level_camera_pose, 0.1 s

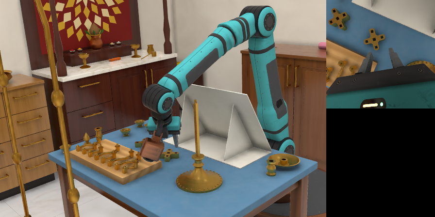R -17 559 1393, 11 89 43, 98 -2 -21, 46. Base. Camera 642, -2 29 96, 100 7 0
R496640598511589543598498479046 B500500500

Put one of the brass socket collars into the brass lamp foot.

R493645599508588546599500483046
